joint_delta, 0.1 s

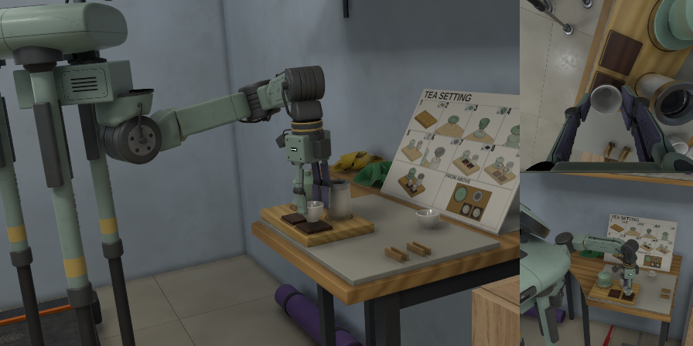R joints -39 95 77 118 -101 -98 -32, 619 -146 92, 0 0 -100, 74 67 0, 47. Torso joints 618. Base. Camera 533 -1288 426, -2 97 -22, 100 0 -9

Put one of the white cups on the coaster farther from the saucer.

R500496505500506502501494
